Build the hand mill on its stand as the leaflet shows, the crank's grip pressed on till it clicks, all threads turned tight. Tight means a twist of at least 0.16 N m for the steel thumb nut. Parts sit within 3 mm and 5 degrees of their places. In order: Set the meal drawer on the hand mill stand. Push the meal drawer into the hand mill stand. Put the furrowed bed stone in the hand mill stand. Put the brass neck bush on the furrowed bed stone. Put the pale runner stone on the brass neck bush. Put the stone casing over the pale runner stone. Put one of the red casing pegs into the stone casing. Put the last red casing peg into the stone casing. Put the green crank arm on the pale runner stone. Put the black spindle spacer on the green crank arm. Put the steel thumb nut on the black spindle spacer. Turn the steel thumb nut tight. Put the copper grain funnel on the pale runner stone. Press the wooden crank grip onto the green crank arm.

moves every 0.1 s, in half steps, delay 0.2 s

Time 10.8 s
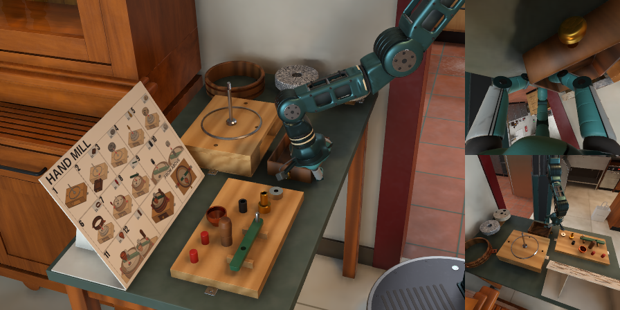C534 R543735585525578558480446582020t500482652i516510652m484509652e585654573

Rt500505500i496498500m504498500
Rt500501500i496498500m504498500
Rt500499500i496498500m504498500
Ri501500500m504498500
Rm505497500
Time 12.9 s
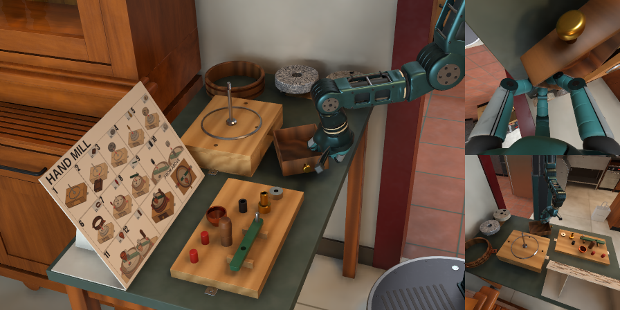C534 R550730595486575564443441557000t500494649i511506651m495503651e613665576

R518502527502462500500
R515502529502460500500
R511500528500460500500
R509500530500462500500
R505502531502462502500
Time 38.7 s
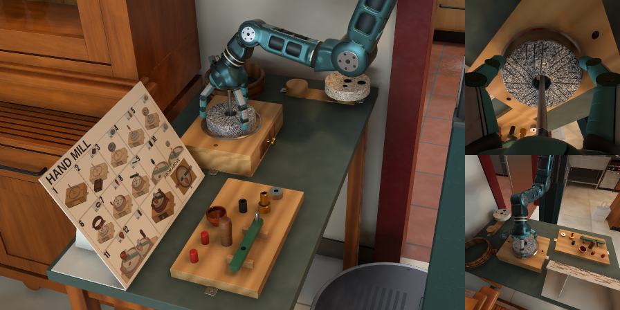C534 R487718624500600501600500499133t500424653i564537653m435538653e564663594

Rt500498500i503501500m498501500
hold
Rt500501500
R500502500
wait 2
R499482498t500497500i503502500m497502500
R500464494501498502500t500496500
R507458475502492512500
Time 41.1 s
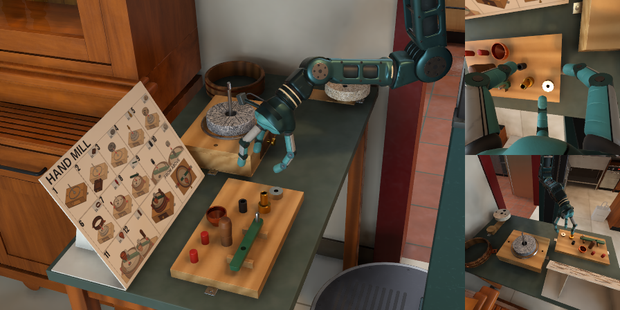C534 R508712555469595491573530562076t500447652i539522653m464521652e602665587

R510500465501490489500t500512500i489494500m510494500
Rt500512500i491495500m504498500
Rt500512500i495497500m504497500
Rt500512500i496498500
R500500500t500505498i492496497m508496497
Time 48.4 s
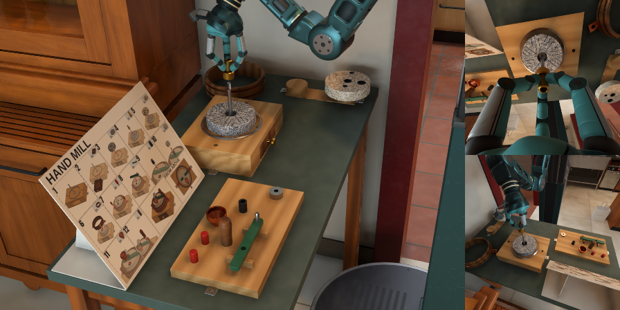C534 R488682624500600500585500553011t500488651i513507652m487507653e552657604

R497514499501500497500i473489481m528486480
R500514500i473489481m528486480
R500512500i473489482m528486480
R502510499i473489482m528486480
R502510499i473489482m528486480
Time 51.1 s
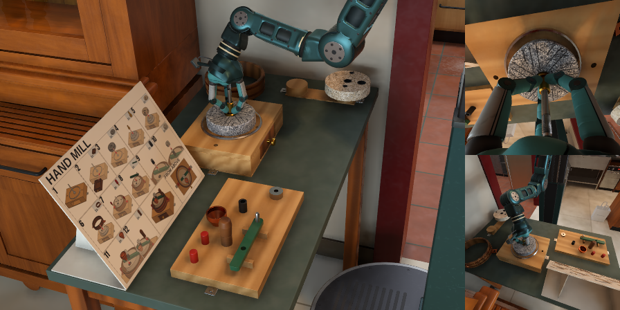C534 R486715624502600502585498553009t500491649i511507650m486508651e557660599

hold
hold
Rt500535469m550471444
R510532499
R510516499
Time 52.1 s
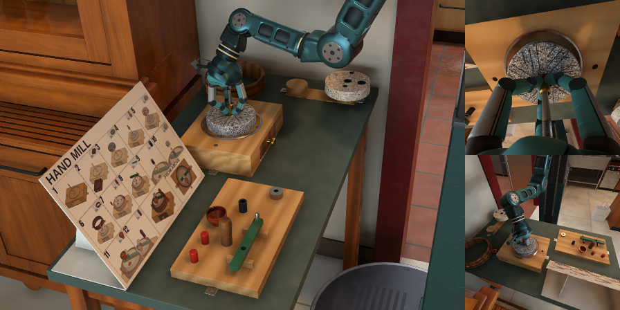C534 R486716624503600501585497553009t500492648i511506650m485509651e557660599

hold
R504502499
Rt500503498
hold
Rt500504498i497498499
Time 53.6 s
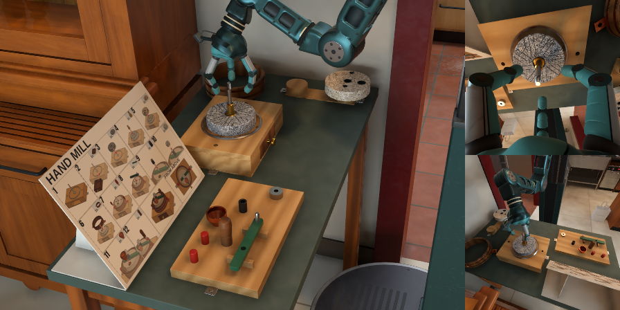C534 R491695626498600503585500552079t500452652i540523652m458524652e558660600

R598468550520512517500t500482500i516509500m483510500
R601490553520514517500t500482500i516509500m484509500
R602510555519516515500t500485501i516509500m487507500
R599520554519516513500t500488500
R597530553520516508500
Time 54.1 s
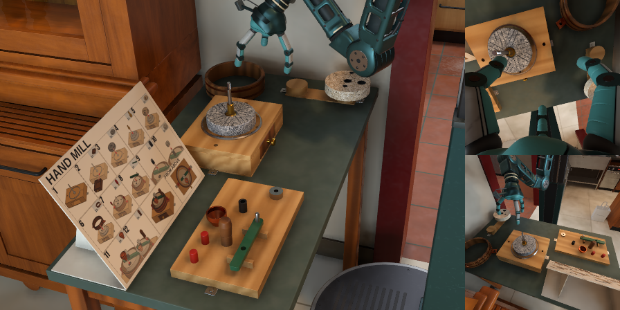C534 R513684638483597519590507543136t500425653i565537653m432539653e574665595

R595536553517518507500
R593542554514518504500
R593546554511518503500
R591550553508518499500
R590552551507516496500
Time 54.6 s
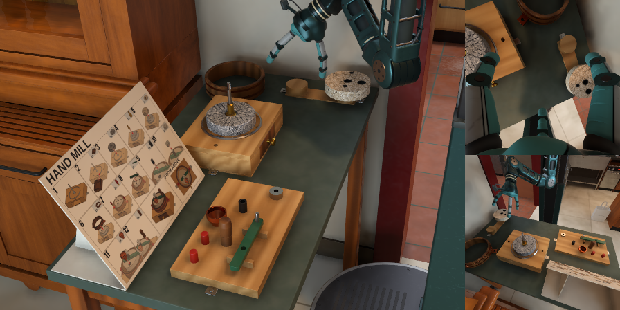C534 R539692653480591535595509531148t500415653i573542653m427542653e586667581

R588552551504516494500
R586552550502516493500
R581552548500514494500
R575550543498512492500
R564542536498510492500
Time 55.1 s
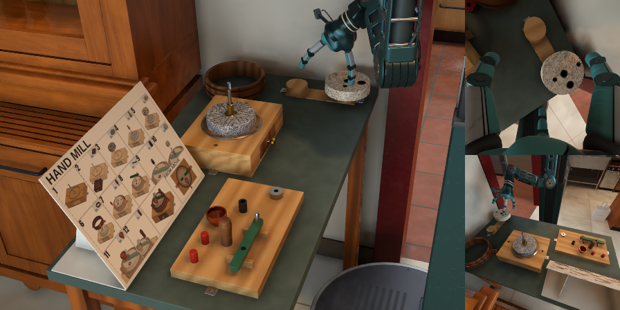C534 R562706666488590541598506517148t500415653i573542653m427542653e586667580

R550532530498508492500
R528518516499506496500
R510506505
hold
hold
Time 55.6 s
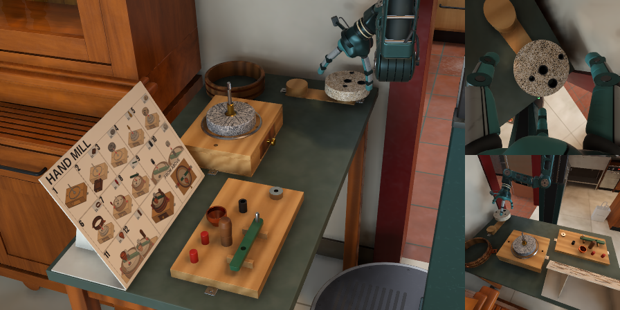C534 R575714674494592540599502510148t500415653i573542653m427542653e587667587

hold
hold
R499504504493500498500
R499510511484500497500
R499518517473502496500
R500522519465502497500
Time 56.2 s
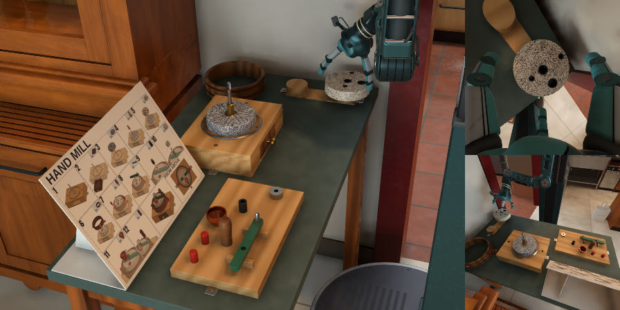C534 R575714674495592539600501510148t500415653i573542653m427542653e587667588

R499524521463502497500
R499526521463502495500
R499534517469502495500
R500542513478502497500
R499542504487502500500
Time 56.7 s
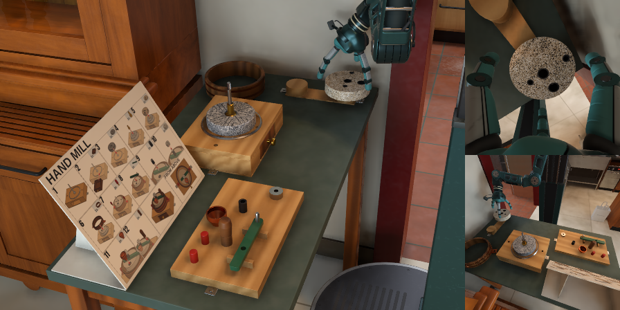C534 R575721678499599511600500508148t500415653i573542653m427542653e588663607

R500532500
R500518500500500500500
hold
R500500500
hold
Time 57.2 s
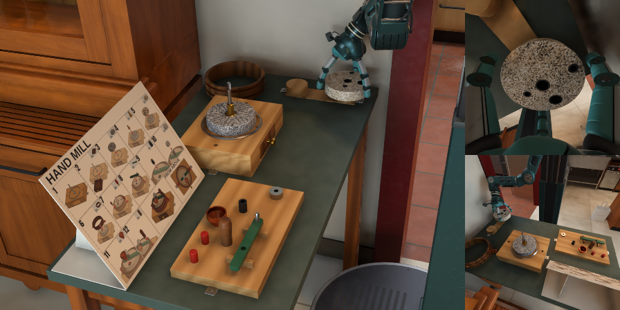C534 R575729679500600499600500507148t500415653i573542653m427542653e588660616

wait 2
Rt500505500i496498500m505497500
hold
Ri496498500
Rt500503499i497498499m503498499
Rt500503500i497498500m503498500
Rt500503500i496498500m503498500
Rt500503500i496498500m504498500
Rt500503500i496498500
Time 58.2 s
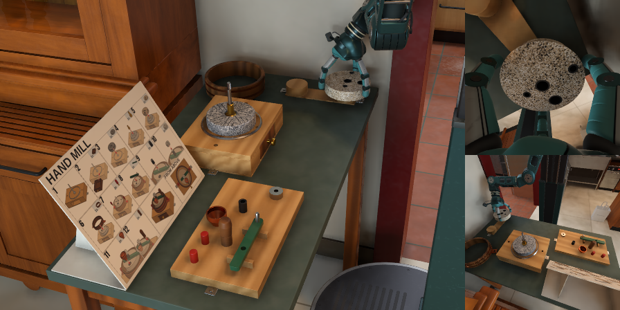C534 R575729679500600500600500507137t500423653i566538653m434538653e588660616

Rt500503500i501500500m499500500
Rt500509502i487492503m513493503
Rt500532501i457475498m543475498
Rt500553495i432461482m568461482
Rt500560491i427458474m573458474
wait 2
R499498498m573458473
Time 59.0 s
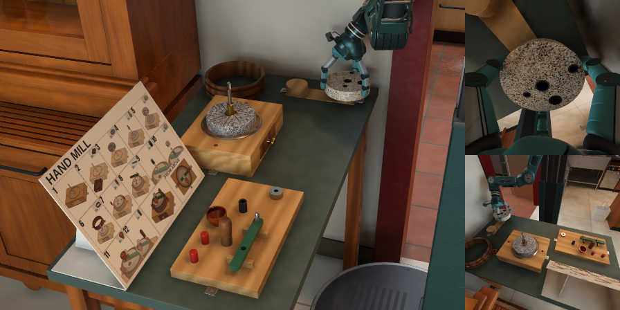C534 R575729679500600500600500507128t500428653i563536653m437536653e588660616

R497480497
R489460491
R470442485
R448436469
R428428454
R420428448
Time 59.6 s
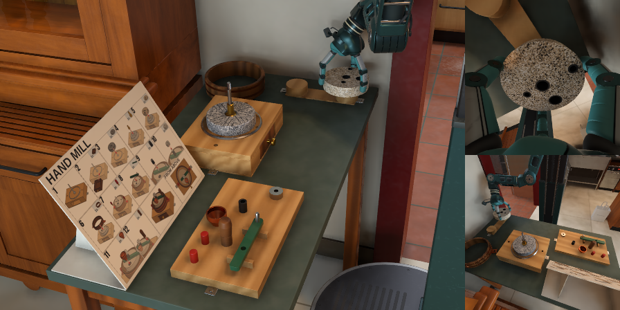C534 R572724678500600499600500507128t500428653i563536653m437536653e587662613

R415432445
R414438448
R414440448
R414442448
R413442444
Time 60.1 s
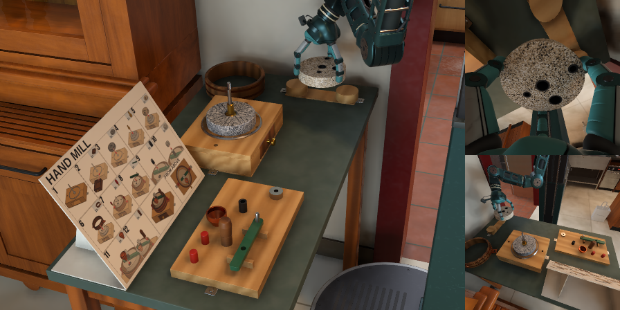C534 R551708664501600500600499507128t500428653i563536653m437536653e582664602

R413442444
R413444444
R411444445
R409448445
R409452445
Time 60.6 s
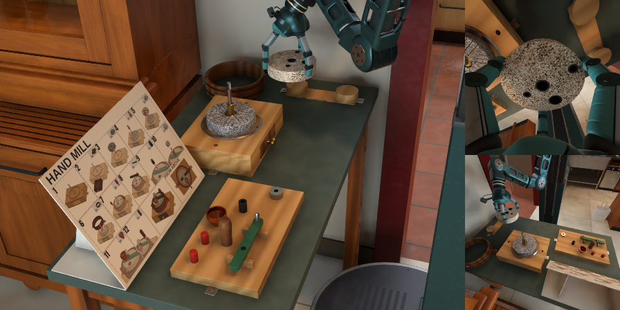C534 R528695650501600500600499507128t500428653i563536653m437536653e576665600

R408458442
R407464440
R407476440
R415488444i427459473m573459473
R430496453
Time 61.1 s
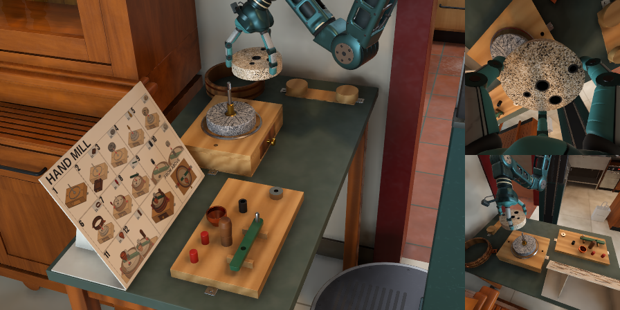C534 R501685634501600500600499507128t500428653i563536653m437536653e562662600

R449500466501498502500i427459473m573459473
R475500481i427459473m573459473
R492494494i427459473m573459473
R503492501i427459473m573459473
Ri427459473m573459473
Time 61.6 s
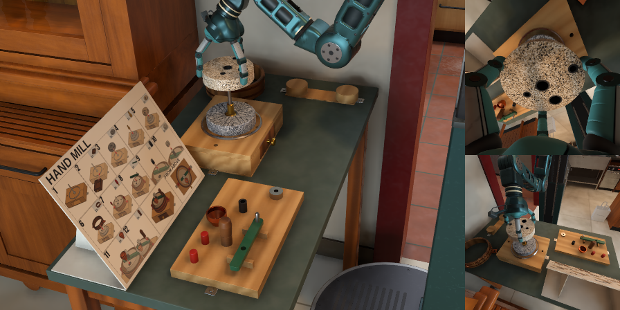C534 R487686624501600500600499508128t500428653i563536653m437536653e556660598

Ri427459473m573459473
Ri427459473m573459473
Ri427460473m573459473
Ri427460473m573459473
Ri427460473m573459473
Ri427460473m573459473
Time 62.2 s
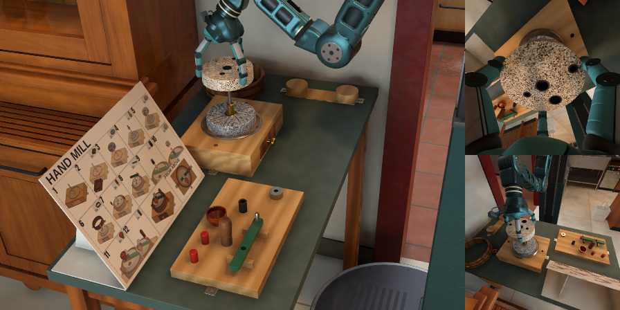C534 R487686625500600500600500508128t500428653i563536653m437536653e556660599

R504490499i427460473m573459473
Ri427460473m573459473
Ri427460473m573459473
Ri427460473m573459473
Ri427460473m573459473
Ri427460473m573459473
R504498499i427460473m573459473
R503512497499502503500i427460473m573459473
R503532497i427460473m573459473
R502548499i427460473m573459473
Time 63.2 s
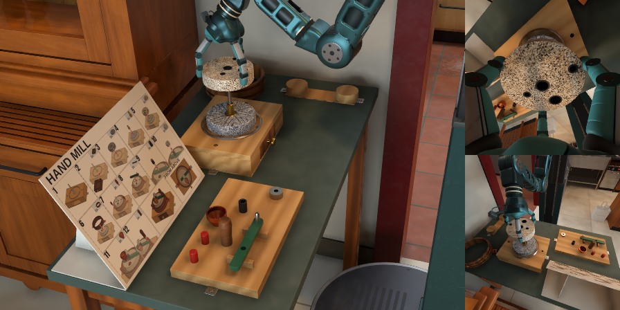C534 R487686625500600500600500508128t500428653i563536653m437536653e556660598

R502554499i426460473m574459473
R502554499i426460473m574459473
R502542499i426460473m574459473
R502526499i426460473m574459473
R502514499i426460473m574459473
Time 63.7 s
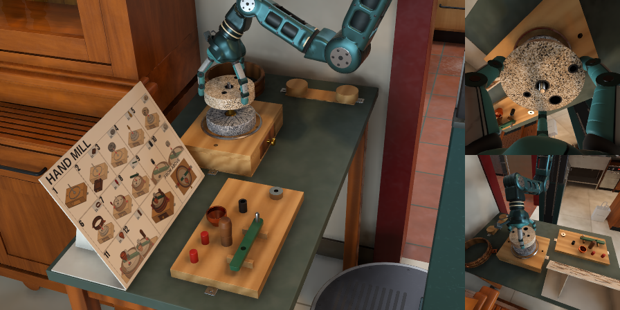C534 R487701624500600499600500507128t500428653i563536653m437536653e561662596

R504514499i426460473m574459473
R502518499i426460473m574459473
R502522499i426460473m574459473
R501520497i426460473m574459473
R502514499i426461473m574459473
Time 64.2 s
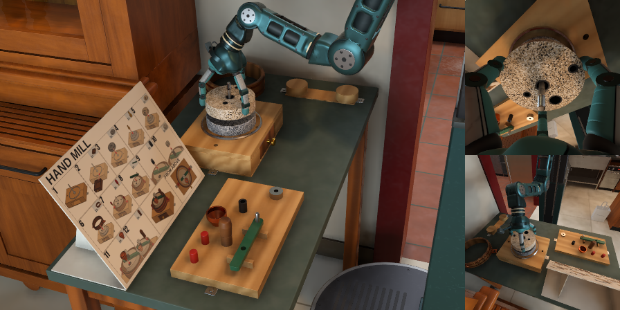C534 R487709624500600499600500507128t500428653i563536653m437536653e563663595

R502506499i426461473m574459473
R502498499i426461473m574459473
Ri426461473m574459473
Ri426461473m574459473
Ri426461473m574459473
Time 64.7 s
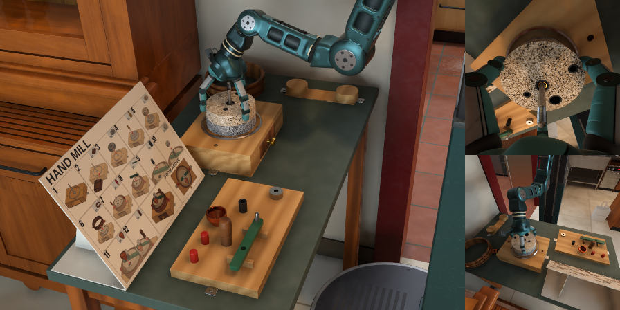C534 R487712624500600500600500507128t500428653i563536653m437536653e563663595

R502502499t500531501i458478498m542477498
Rt500499500i500500499m500500499
Ri501500500m499500500
Rt500499500i501501500m499501500
Rt500499500i501501501m499501501
Rt500498500i501501501m499501501
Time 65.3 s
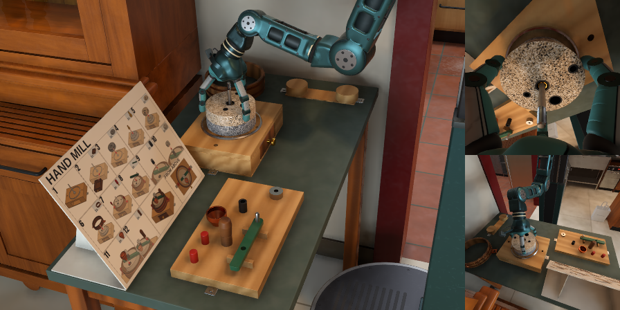C534 R487712624500600500600501507133t500425653i565537652m435537652e563663595

Rt500495500i504502501m496502501
Rt500496500i503502500m497502500
Rt500499500i501501500m499501500
Ri499499499m501499499
hold
R498500501
hold
R498500501
hold
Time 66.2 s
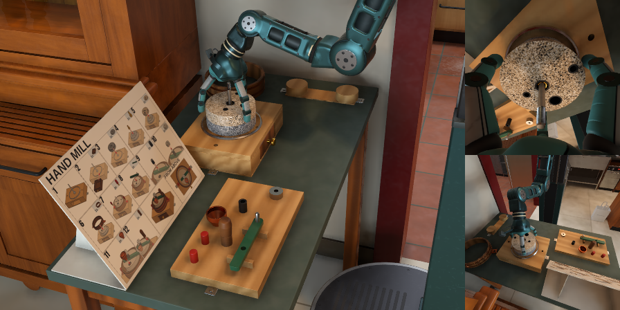C534 R488713624499600499600501507140t500421653i567539652m433539653e563663595

hold
R500480500t500498500i503502500m497502500
R501460504t500495500i505503500m495503500
R509452529t500496500m496502500
R520458556
R531472583507496510500
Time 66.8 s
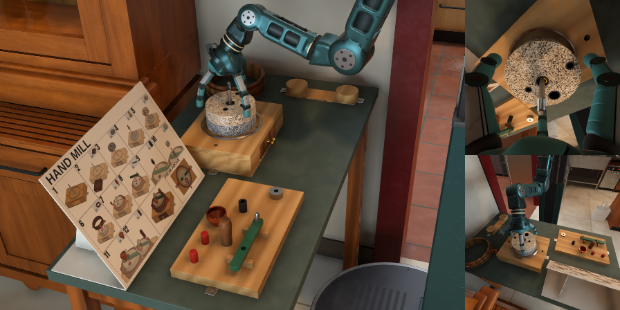C534 R488707625499600499600501507148t500418653i571541652m428541652e563663595

R536484598519490521500t500505500i497498500m503498500
R541494602532486534500t500510500i492495500m508496500
R541494600543482541500t500512500i489494500m511494500
R540496598553480540500t500509500i490494500m510494500
R538496599557482534500t500506500i490494500m510494500
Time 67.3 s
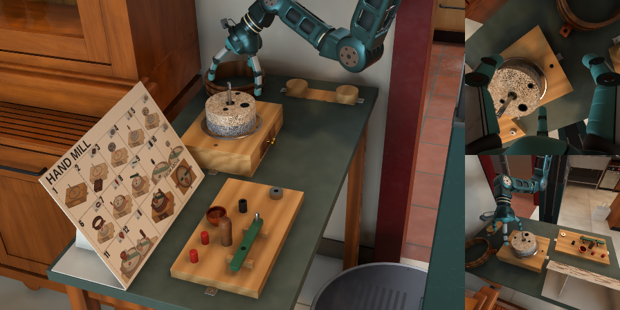C534 R496702649481597514597517516137t500424653i567539653m433539653e568664598

R537496602550484519500t500505500i490494500m510494500
R536496604539486504500t500505500i490494500m510494500
R531494601522486491500t500506500i490494500m510494500
R528494594505484484500t500507500i489494500m510494500
R523494572491484484500t500508500i490494500m510494500
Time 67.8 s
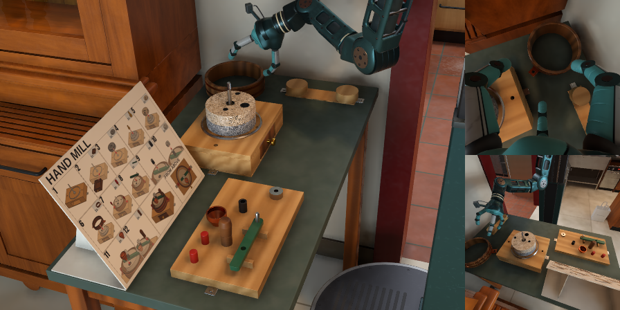C534 R505700676459579546589524539107t500434653i552530652m448530652e577665597

R516496549484486490500t500509500i490494500m510494500
R507498523488492495500t500509500i490494500m510494500
R502498508t500509500i490494500m510494500
R501498497497500499500t500509500i490494500m510494500
Rt500512500i490494500m511494500
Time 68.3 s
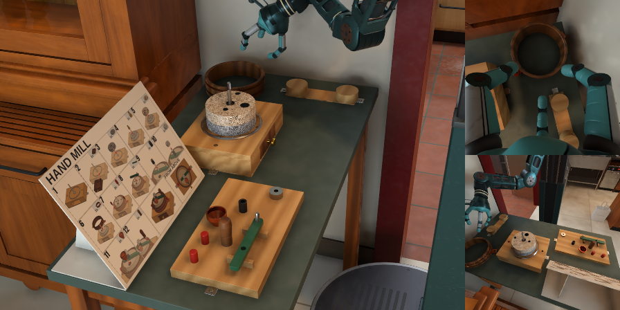C534 R509700689461585536586519548076t500447653i537521653m463521653e572659616

Rt500512500i489494500m511494500
Rt500513500i490494500m510494500
R498502501t500513500i495497500m505497500
R498510501t500513500i496498500m504498500e500510500
R499524498t500505498i493496497m507496497e500526500
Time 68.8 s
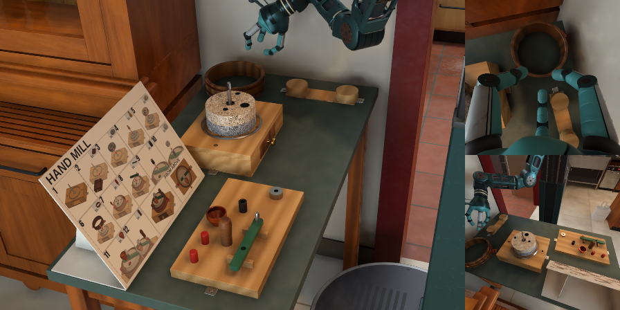C534 R509699689462585535586519548042t500464653i523513653m478513653e572659616

R499540498t500518491i475486486m524486486e501540497
R500544500t500502499i499499499m502499499e500544500
R500538500t500514495i487493493m513493493e500542500
R500522500t500492505i513507507m487507507e500528500
R500508500t500496503
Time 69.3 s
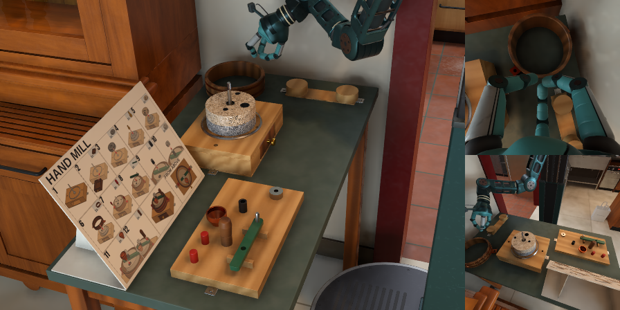C534 R509708689462585535586519548011t500481649i509505647m491505647e572666616

hold
hold
hold
R497518503494500496500
R490536509486500490500
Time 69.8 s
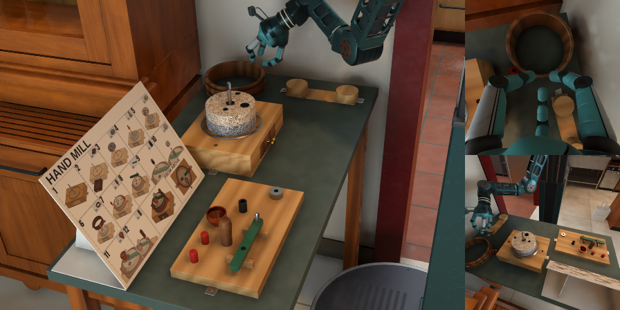C534 R509709689462585535586519548029t500477652i519511653m481511652e572669616

R484556516478502484500
R481570519475504481500
R485574513481502485500
R490570507489500491500
R498554501494500496500
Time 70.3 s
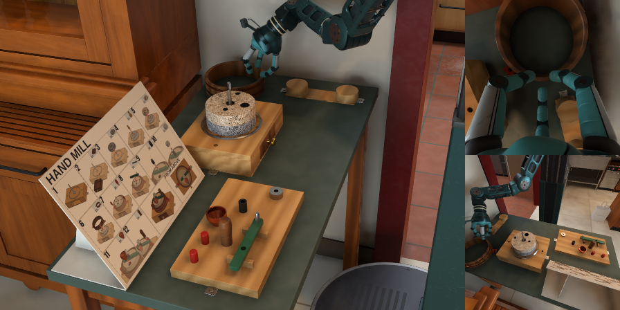C534 R506722692472594522589516544029t500476652i520511653m480511653e566663626

R502536499
R501520497
R500508500
hold
hold
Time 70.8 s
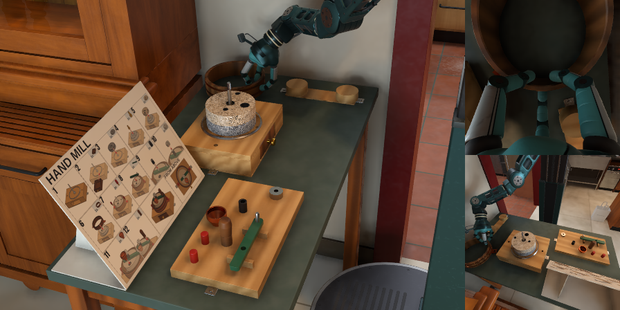C534 R506733692475595518589515543029t500476652i520511653m480511653e562655634

hold
Rt500505500i495497500m504497500
R502500499500502500500
Rt500505500m505497500
R500500500500500500500t500505500i495497500m501500500
Rt500505500i495497500
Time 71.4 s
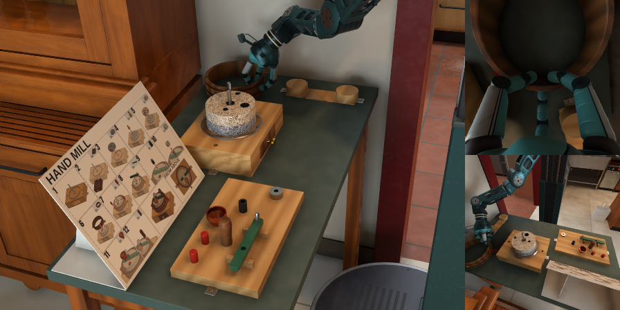C534 R506733692475595518589515543022t500481652i516509653m483510653e562656634

Rt500505500i495497500
Rt500505500i495497500
Rt500505500i495497500
Rt500506499i495497499
Rt500506499i494497499
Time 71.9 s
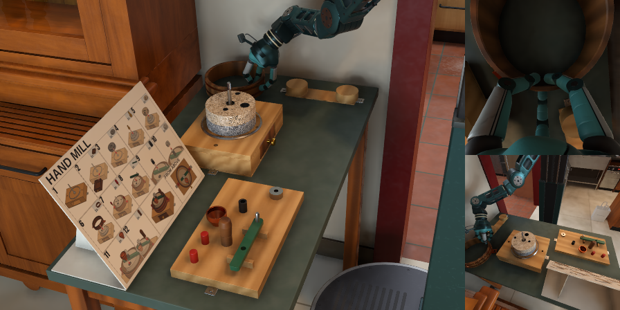C534 R506733692475595518589515543013t500487653i510506653m482510653e562656634

Rt500506499
Rt500505500
Rt500509495i487493492m514492493
Rt500526481i467481469m535480474
Rt500539464i456474442m548473449
Rt500535469i459476449m544475456
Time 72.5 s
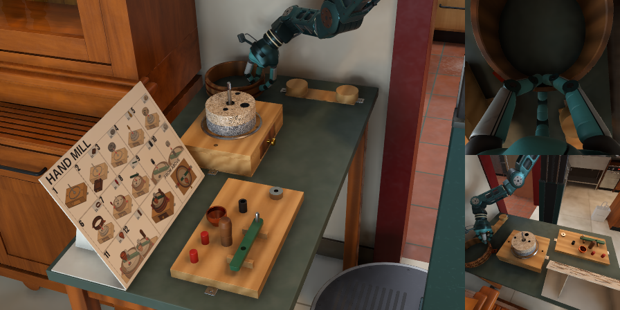C534 R506733692475595518589515543007t500492653i506504653m482510653e562655634

Rt500530476i462478459m539477465
R498494501m538478466
R498478501
R499458498
R500440485500502500500
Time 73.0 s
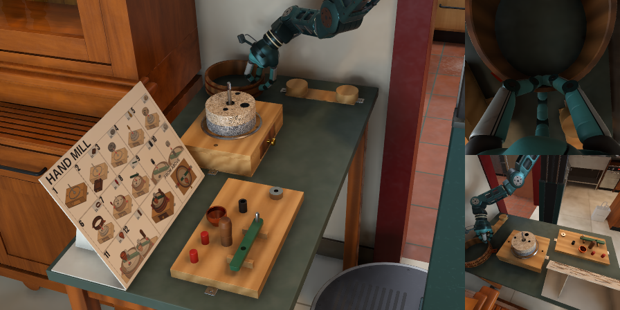C534 R506733692476595518589515543002t500494651i505503652m485509652e562655634

R498426469499506498500t500531474i461477455m541477462
R495418451499508498500t500534469i458476447m544475455
R492412442499510498500t500537465i456474440m546474448
R491412434499512498500t500539462i455474435m547473444
R491412427498514501500
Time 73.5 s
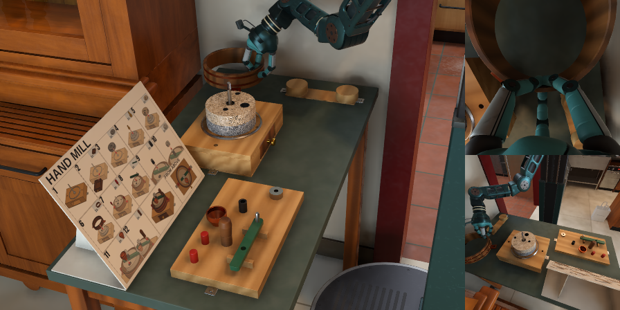C534 R505718687478596517591514539002t500495651i505503652m485509651e564663624

R491418419496514501500t500538463m547473445
R489420415497514503500i455474436
R488426409496514506500
R486434406496514506500
R486444399496514506500
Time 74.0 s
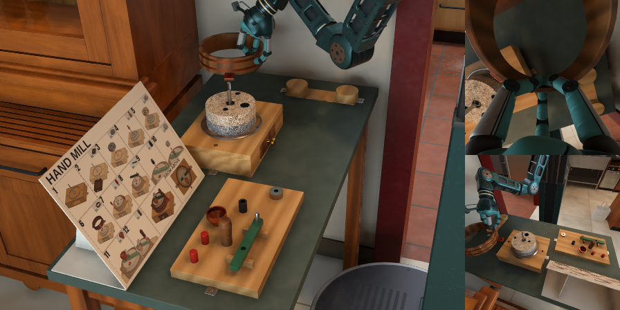C534 R503697667481597517595513528002t500495650i505503652m485509651e565670612

R488452397496514506500
R488462392497514503500
R490470390499512503500
R492480391500512500500
R493488395504512499500
